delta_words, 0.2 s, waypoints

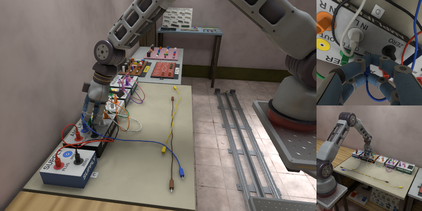R -240 416 623, -35 92 -16, 39 -1 -92, 0, tips 18 -2 147, 18 7 148, -18 3 146, -18 -13 146. Base. Camera 514, 1 49 87, 100 -2 0

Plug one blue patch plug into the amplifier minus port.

R down 6 open 1t500534473i500451457m500455460r500547465 B500500500
